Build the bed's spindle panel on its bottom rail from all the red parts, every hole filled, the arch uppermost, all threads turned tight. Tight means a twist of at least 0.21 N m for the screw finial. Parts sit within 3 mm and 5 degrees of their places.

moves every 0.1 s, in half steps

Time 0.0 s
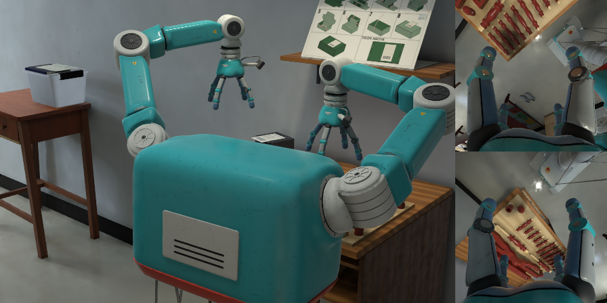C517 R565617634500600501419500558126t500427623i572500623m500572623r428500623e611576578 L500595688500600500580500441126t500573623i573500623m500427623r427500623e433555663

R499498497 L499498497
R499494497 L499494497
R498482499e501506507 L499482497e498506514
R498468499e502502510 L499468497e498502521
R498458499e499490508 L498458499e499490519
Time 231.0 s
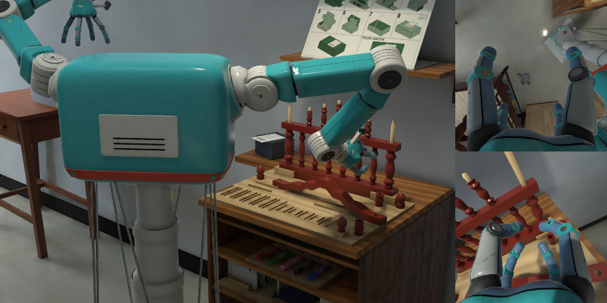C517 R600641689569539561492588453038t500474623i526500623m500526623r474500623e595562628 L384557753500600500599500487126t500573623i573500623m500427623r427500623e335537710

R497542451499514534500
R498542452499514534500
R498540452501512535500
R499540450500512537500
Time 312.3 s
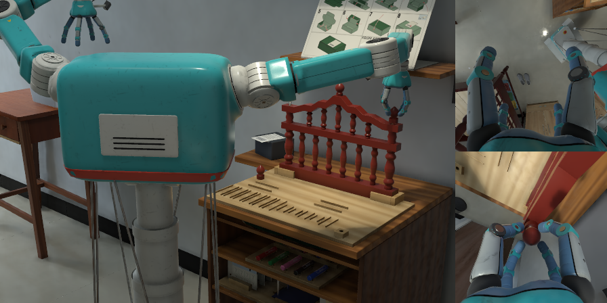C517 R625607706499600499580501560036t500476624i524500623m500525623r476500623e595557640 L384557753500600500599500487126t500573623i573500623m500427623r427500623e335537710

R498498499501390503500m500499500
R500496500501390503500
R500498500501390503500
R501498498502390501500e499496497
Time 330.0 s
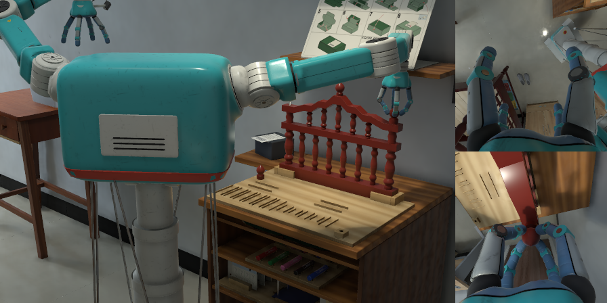C517 R625608706499600499598501481025t500481622i519500623m500519623r481500623e594557641 L384557753500600500599500487126t500573623i573500623m500427623r427500623e335537710

R501498498498560499500
R500498500500522500500
hold
hold
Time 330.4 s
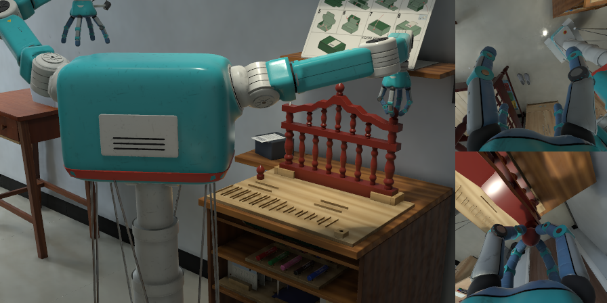C517 R625608706499600499585501447025t500481622i519500623m500519623r481500623e594557641 L384557753500600500599500487126t500573623i573500623m500427623r427500623e335537710

R501498498500496500500t500509496i486500493m500485493r514500493
R501498498500488500500t500503499i495500498m500495498r505500498
R499498497500470500500t500499500i501500500m500501500r499500500
R499498497500446500500t500498500i502500500m500502500r498500500
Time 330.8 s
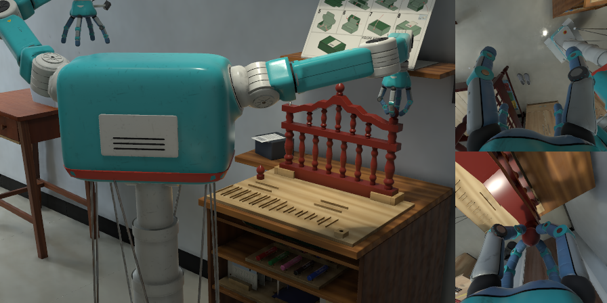C517 R625608706499600499590500456027t500480623i520500623m500520623r480500623e594557641 L384557754500600500599500487126t500573623i573500623m500427623r427500623e335537710

R501498498501420503500t500498500i502500500m500502500r498500500
R500498500501400503500
R500498500501392503500
R499498497501390503500
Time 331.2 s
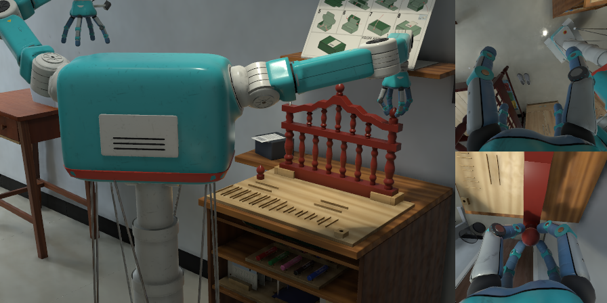C517 R625608706499600499599501513031t500478623i522500623m500522623r478500623e595557641 L384557754500600500599500487126t500573623i573500623m500427623r427500623e335537710

R499498497501390503500
R501496498502390501500
R500496500502390501500i501500500m500502500r499500500
R501498498501390503500t500499500e498494499
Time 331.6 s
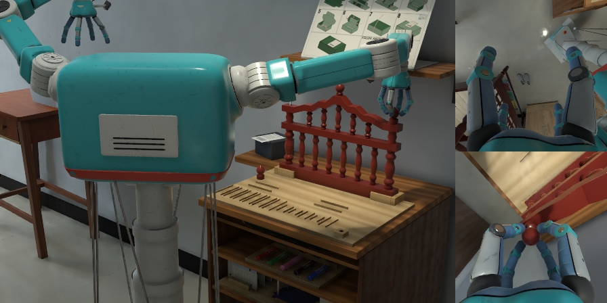C517 R625608706499600499549501587031t500478623i522500623m500522623r478500623e595558640 L384557753500600500599500487126t500573623i573500623m500427623r427500623e335537710

R501498498501390503500i501500500
R500496500501390503500i501500500
R499498497501390503500
R499498497501390503500i501500500r499500500
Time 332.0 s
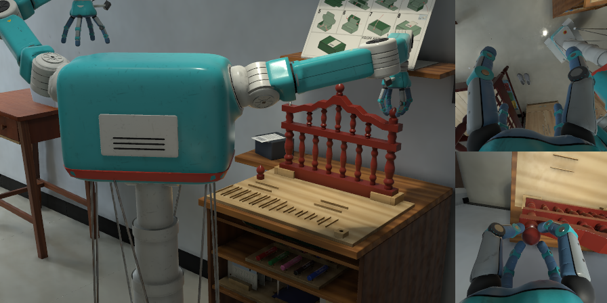C517 R625608706499600499470501595034t500477623i523500623m500524623r477500623e595557641 L384557754500600500599500487126t500573623i573500623m500427623r427500623e335537710

R501498498502390501500t500499500
R500498500501390503500
R498498499501390503500
R499498497501390503500
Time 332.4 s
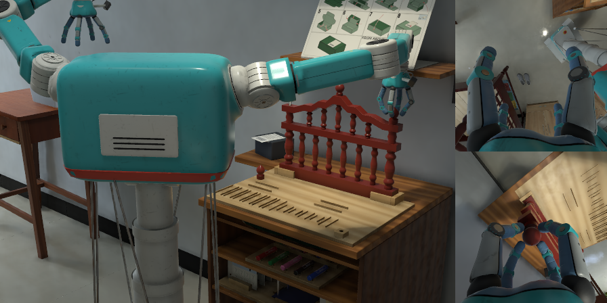C517 R624608706498600499410499543035t500476623i524500623m500524623r476500623e595558641 L384557754500600500599500487126t500573623i573500623m500427623r427500623e335537710

R501496498502390501500
R500496500502390501500
R501498498501390503500
R499498497501396503500
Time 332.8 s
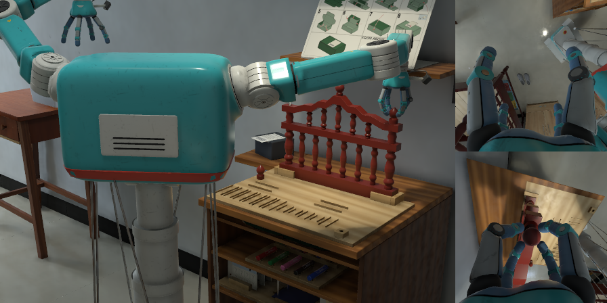C517 R625608706499600499404499473035t500476623i524500623m500524623r476500623e595558641 L384557753500600500599500487126t500573623i573500623m500427623r427500623e335537710

R498498499502434501500
hold
hold
hold
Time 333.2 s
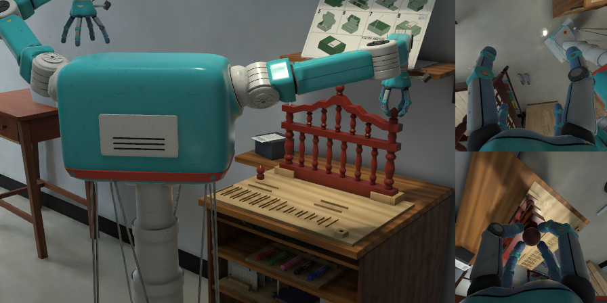C517 R624608706499600499422499438035t500476623i524500623m500524623r476500623e595559640 L384557753500600500599500487126t500573623i573500623m500427623r427500623e335537710

R502496496500502500500t500504500i495500500m500495500r504500500
R502496496500506500500
R501498498500522500500m500495500r504500500
R501498498500542500500t500504500i495500500r505500500
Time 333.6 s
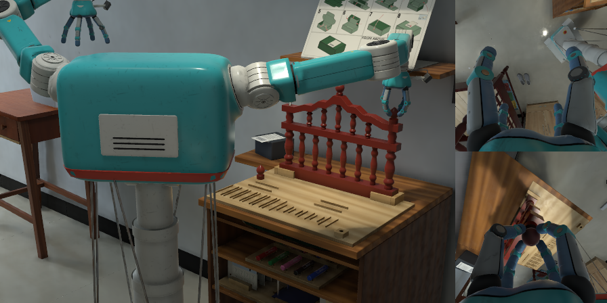C517 R625608706499600499415499447029t500479623i520500623m500521624r478500623e595558640 L384557753500600500599500487126t500573623i573500623m500427623r427500623e335537710

R501498498498568499500t500502499i496500498m500496498r504500498
R501498498498590499500t500507497i489500495m500488495r511500495
R498500499499600497500t500511494i482500490m500481490r518500490e498492499
R499498497499602497500t500513494i481500490m500480490r520500490
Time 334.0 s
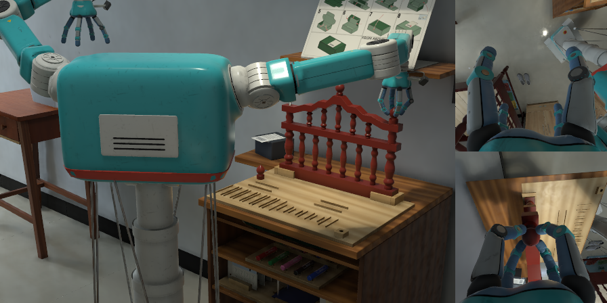C517 R625608706499600499401499511025t500481622i519500622m500519623r480500622e595558640 L384557753500600500599500487126t500573623i573500623m500427623r427500623e335537710

R501498498501602498500t500512494
R501498498501602498500r518500491
R501498498498602499500
R501498498498602499500
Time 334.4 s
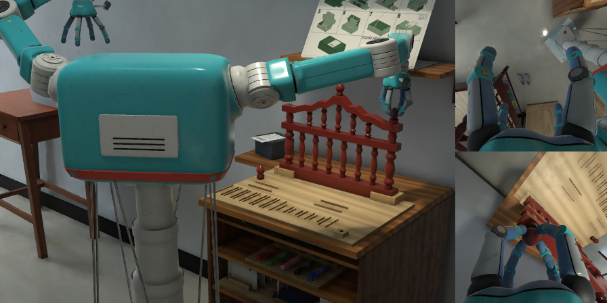C517 R625608706498600499435499576025t500481622i518500622m500519623r480500622e595557640 L384557753500600500599500487126t500573623i573500623m500427623r427500623e335537710

R500498500499602497500
R501498498499602497500
R501498498499602497500
R501498498499602497500
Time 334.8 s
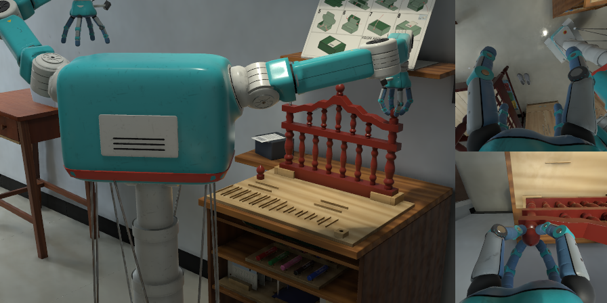C517 R625608706499600499506501600025t500481622i518500622m500519623r480500622e595557640 L384557753500600500599500487126t500573623i573500623m500427623r427500623e335537710

R499498497499602497500t500509496i485500493m500484493r515500493
R499498497498602499500t500507497i488500495m500487495r512500495
R501498498500602500500
R501498498501602498500m500487494
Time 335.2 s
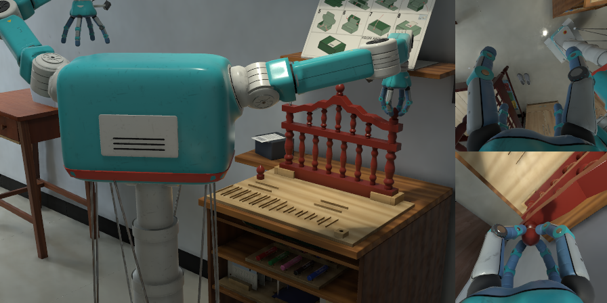C517 R625608706499600500573501569025t500481622i519500623m500519623r480500623e595557640 L384557754500600500599500487126t500573623i573500623m500427623r427500623e335537710

R501498498499602497500
R501500498498602499500e498492504
R501500498498602499500
R499498497499602497500t500509496i486500494m500486494r514500494
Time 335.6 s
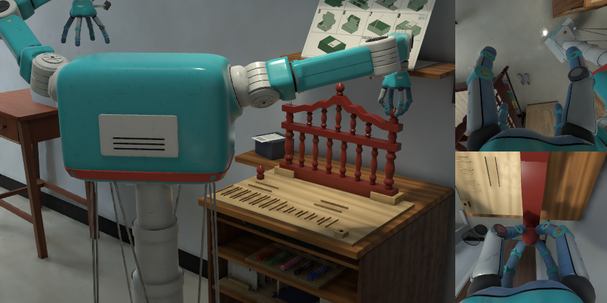C517 R625608706499600499600501500025t500481622i519500623m500519623r480500623e594556640 L384557754500600500599500487126t500573623i573500623m500427623r427500623e335537710

R499498497499602497500t500508496i487500494m500487494r513500494
R501498498499596497500t500509496i486500493m500485493r515500493
R501500498498560499500t500508496i488500494m500487494r513500494
R501498498500522500500
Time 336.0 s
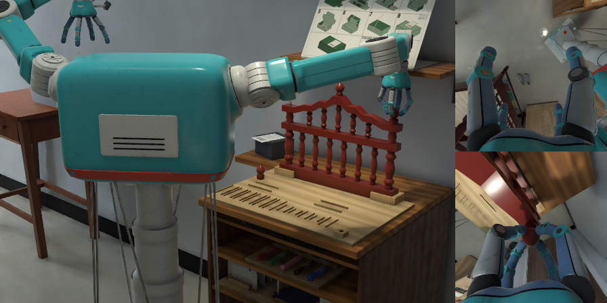C517 R625608706499600499585500447025t500481622i519500622m500519623r480500623e594556641 L384557754500600500599500487126t500573623i573500623m500427623r427500623e335537710

Ri487500494m500486494r514500494
Rm500487494r513500494
Rt500506498i491500496m500490496r510500496
R501498498500496500500t500502499i497500499m500497499r503500499
R501498498500490500500t500499500i501500500m500501500r499500500
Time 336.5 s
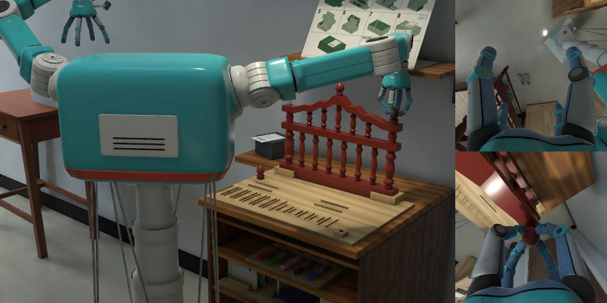C517 R625608706499600499585500448026t500480622i519500622m500519623r480500623e594556640 L384557754500600500599500487126t500573623i573500623m500427623r427500623e335537710

R499500497500470500500t500498500i502500500m500502500r498500500
R499500497499448502500t500498500i502500500m500502500r498500500
R501498498499424502500
R500498500501404503500
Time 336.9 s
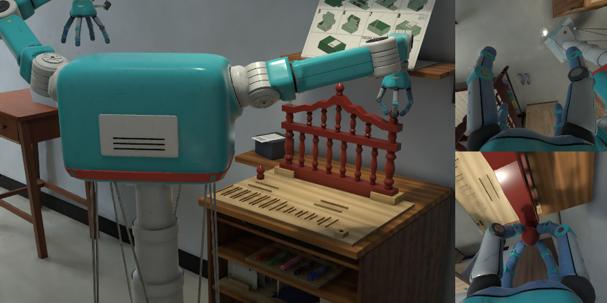C517 R625608706499600498598500482031t500477623i522500623m500522623r478500623e594556641 L384557754500600500599500487126t500573623i573500623m500427623r427500623e335537710

R498498499501394503500
R498496499501394503500
R501496498501394503500
R501498498501392503500t500501500
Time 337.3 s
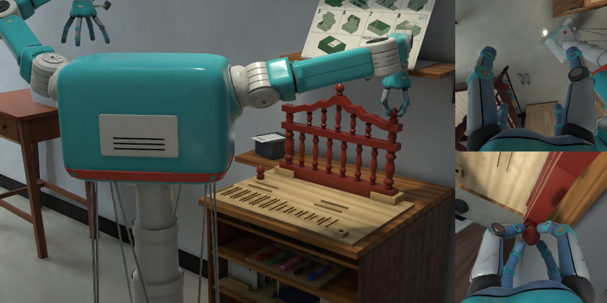C517 R625608706499600499582501557031t500478623i522500623m500522623r477500623e594557640 L384557753500600500599500487126t500573623i573500623m500427623r427500623e335537710

R501498498501392503500
R498498499501394503500
R499498497502394501500
R501498498502394501500
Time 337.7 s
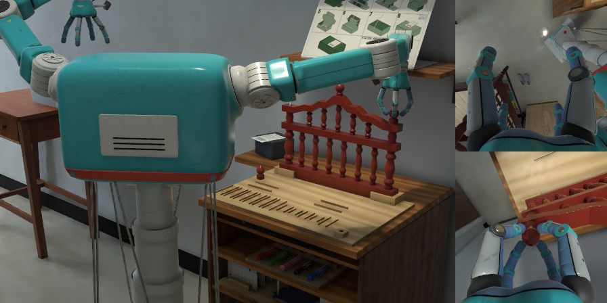C517 R625608706499600499516501599031t500478623i522500623m500522623r477500623e595557640 L384557754500600500599500487126t500573623i573500623m500427623r427500623e335537710

R501496498499394502500
R500498500499394502500
R500498500501392503500
R501496498501392503500e498494499
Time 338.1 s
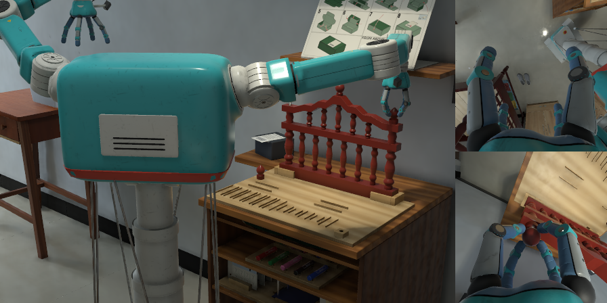C517 R625608706499600499441500580031t500478623i522500623m500522623r477500623e595558640 L384557754500600500599500487126t500573623i573500623m500427623r427500623e335537710

R499496497502394501500
R498496499502402501500
R499498497499438502500
R501498498500478500500t500499500i501500500m500502500r499500500
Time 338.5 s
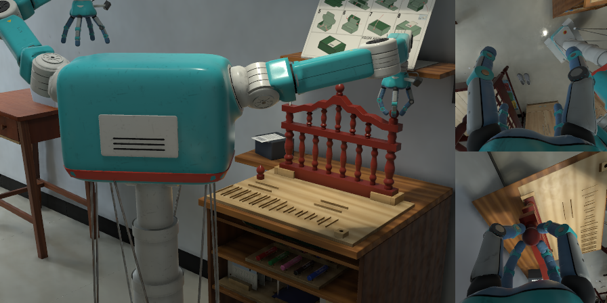C517 R625608706499600499404500527031t500478623i522500623m500522623r477500623e595557640 L384557753500600500599500487126t500573623i573500623m500427623r427500623e335537710

R500498500500496500500
Rm500501500
Rt500499500i501500500m500501500
Rt500503500i497500500m500496500r504500500
R501496498500502500500i496500500m500495500
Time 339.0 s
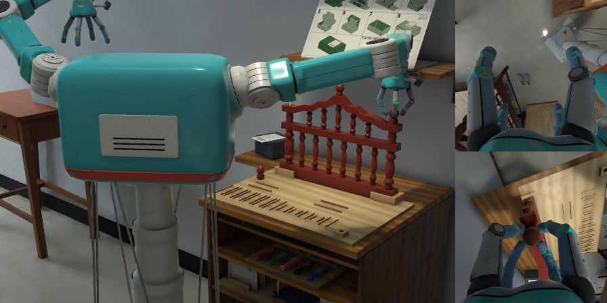C517 R625608706499600499403500526033t500478623i523500623m500523623r477500623e595557640 L384557754500600500599500487126t500573623i573500623m500427623r427500623e335537710

R501496498500506500500t500504500m500495500r505500500
R501498498501516498500i498500500m500499500r505500500
R501498498501530498500t500506497i490500495m500488494r511500495
R499498497501552498500t500514493i478500489m500477488r521500489
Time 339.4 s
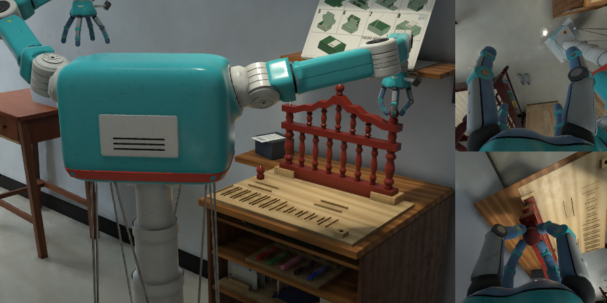C517 R625608706500600499407500537027t500480623i521500623m500521624r480500624e595557640 L384557753500600500599500487126t500573623i573500623m500427623r427500623e335537710

R499498497500568500500t500519488i470500481m500469480r529500481
R501496498500574500500t500518489i472500482m500471482r527500482
R501498498499576497500t500518490i473500483
R501498498499576497500
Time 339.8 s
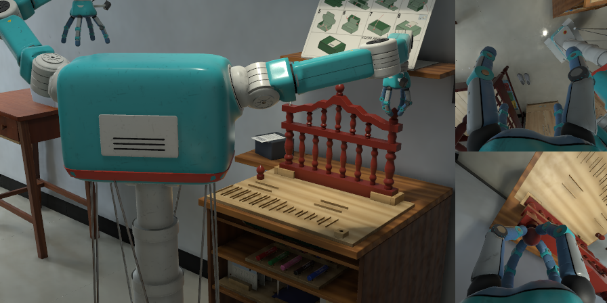C517 R625608706500600499439501579024t500482621i519500622m500519622r482500622e595557640 L384557754500600500599500487126t500573623i573500623m500427623r427500623e335537710

R499496497499576497500
R501496498501578498500
R501496498501578498500
R501496498499576497500
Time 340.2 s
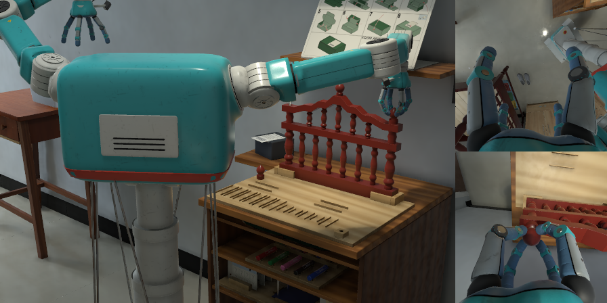C517 R625608706500600499485501599024t500482622i519500622m500519622r482500622e595557640 L384557754500600500599500487126t500573623i573500623m500427623r427500623e335537710

R501496498498576499500
R501496498499578497500
R499496497499578497500
R499496497501578498500
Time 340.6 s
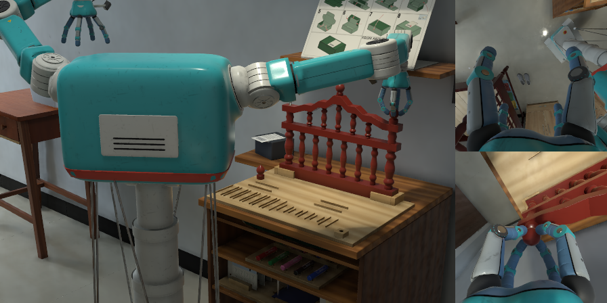C517 R625608706500600498547502588024t500482622i519500622m500519622r482500622e595558641 L384557754500600500599500487126t500573623i573500623m500427623r427500623e335537710

R501498498501578498500
R501498498499578497500
R501498498498574499500
R501498498500548500500
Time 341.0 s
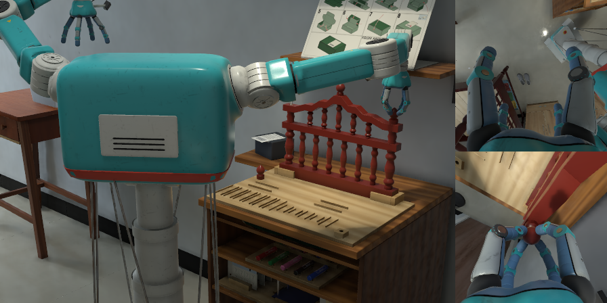C517 R625607706500600498583501556022t500482621i519500622m500518622r483500621e595558641 L384557753500600500599500487126t500573623i573500623m500427623r427500623e335537710

R501502498i474500484m501474484r525500485
hold
hold
R501498498500500500500
hold
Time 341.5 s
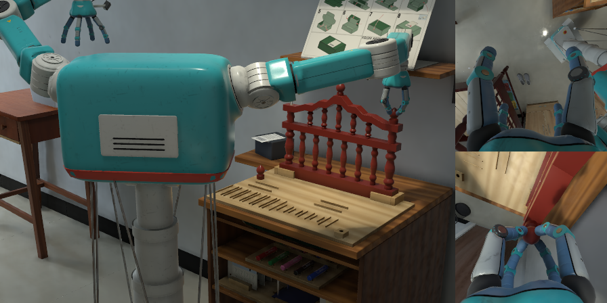C517 R625607706499600499590501544021t500483621i517500621m500518622r483500621e595557640 L384557753500600500599500487126t500573623i573500623m500427623r427500623e335537710

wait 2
Rt500516491i476500486m501475485r524500485
Rt500508496i488500494m500487494r512500494
Rt500499500i500500501m500500501r500500501
Rt500498500i502500500m500501500r499500500
Rt500497500i503500500m500503500r498500500
Rt500497500i503500499m500503499r497500499
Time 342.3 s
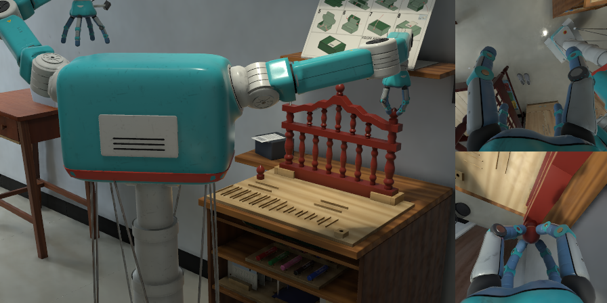C517 R625607706499600499590501544026t500480622i519500622m500519623r481500622e595557640 L384557753500600500599500487126t500573623i573500623m500427623r427500623e335537710

Rt500494500i506500500m500508500r492500500
Rt500493501i508500501r492500501
Ri506500501m500506501
Ri504500501
